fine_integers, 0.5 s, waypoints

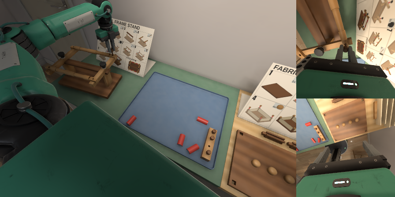R 462 -319 388, 0 0 -100, 0 -100 0, 110. L 542 627 204, -2 1 -100, 99 -13 -2, 16. Base. Head 37 53. Camera 114 45 648, 48 36 -80, 60 -80 0
46181,-31888,38768,31409,-1,-34,11000,54210,62733,20369,-23511,-20556,138,1633,0,0,0,6389,9215

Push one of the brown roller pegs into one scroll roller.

46179,-31908,38763,31416,-1,-17,11000,54150,62529,20355,-23517,-20557,141,0,2,-1,-2,6363,9209
